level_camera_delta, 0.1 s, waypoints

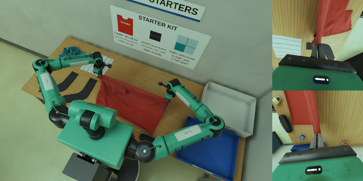R 276 1215 592, -3 100 -5, 38 6 92, 4. L -265 1218 812, -2 100 -7, -39 -7 -92, 4. Base. Camera 2303, 2 88 48, 100 -3 0

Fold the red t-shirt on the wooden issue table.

R500500500500500500499 L499500500500500500497 B500500501
